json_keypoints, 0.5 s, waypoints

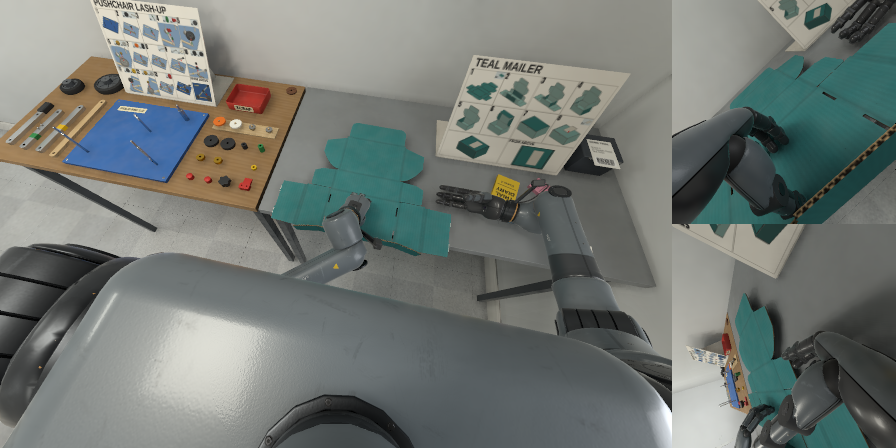R 530 -258 884, -16 96 22, 61 27 -74, 96, tips 17 -11 122, 29 105 124, 6 106 125, -18 105 121. L 424 8 822, 11 0 -99, -98 16 -11, 66, tips 16 -5 124, 27 -87 125, 6 -88 125, -16 -88 121. Base. Head 12 66. Camera 108 13 1455, 40 9 -91, 21 -98 0
{"right": {"points": [549.0, -373.0, 857.2, 494.7, -273.3, 926.9, 565.5, -241.8, 840.6], "thumb": [17.0, -11.4, 122.4], "index": [29.0, 105.2, 123.8], "middle": [5.6, 105.9, 124.9], "ring": [-17.9, 105.5, 121.0]}, "left": {"points": [410.3, 7.8, 941.0, 381.7, 14.5, 817.0, 466.0, 0.9, 826.6], "thumb": [16.4, -5.4, 123.7], "index": [27.3, -87.4, 124.7], "middle": [5.6, -88.0, 124.7], "ring": [-16.3, -88.4, 121.4]}, "base": [0.0, 0.0, 0.000], "head": [0.210, 1.146]}

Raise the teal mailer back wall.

{"right": {"points": [549.7, -373.0, 856.6, 495.4, -273.3, 926.4, 566.2, -241.8, 840.1], "thumb": [17.1, -12.1, 122.2], "index": [29.0, 104.3, 123.7], "ring": [-17.4, 105.9, 121.1]}, "left": {"points": [379.3, 8.8, 933.3, 378.8, 15.3, 806.0, 458.9, 1.7, 834.0], "thumb": [17.0, -5.9, 123.8], "index": [27.8, -87.8, 125.3], "middle": [5.6, -88.3, 125.1], "ring": [-16.1, -88.6, 121.4]}, "base": [0.1, 0.0, 0.000]}
